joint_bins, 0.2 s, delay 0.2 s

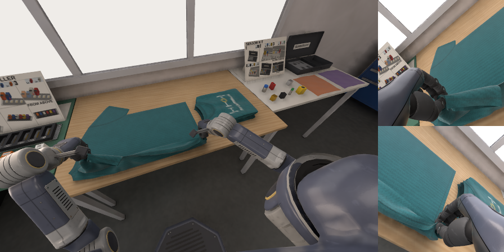R joints 69 48 -91 110 27 -73 38, 479 -224 887, 0 0 -100, 100 0 0, 0, tips 15 50 120, 20 59 126, 4 53 124, -12 50 121, -27 52 109. L joints 10 22 7 117 9 -97 -13, 480 271 973, 10 0 -100, -100 0 -10, 0, tips 15 -49 120, 23 -57 126, 5 -56 125, -12 -50 122, -27 -52 109. Torso joints 597. Base. Camera 106 -25 1455, 62 -21 -76, -32 -95 0

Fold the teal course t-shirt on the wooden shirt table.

122 129 131 120 131 128 127 0 128 128 128 128 128 128 128 128 128 128 128 128 128 128 128 126 132 126 114 125 135 129 0 128 128 128 128 128 128 128 128 128 128 128 128 128 128 128 128 128 128 128
